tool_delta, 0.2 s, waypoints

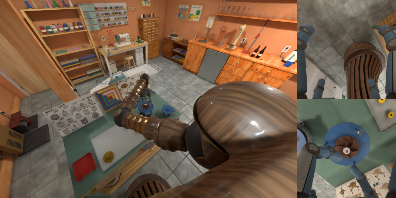R -31 772 723, 0 100 -1, -74 1 67, 32, tips 0 -26 163, 146 0 158, 0 26 163, -146 0 157. L -464 925 -399, 0 100 0, -76 0 65, 195, tips 0 110 179, 110 0 179, 0 -110 179, -110 0 179. Base. Head -36 46. Camera 1791, 0 72 70, 100 0 0

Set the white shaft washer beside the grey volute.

R500501524500500500501t500500500i500500500m500500500r500500500 B500500500
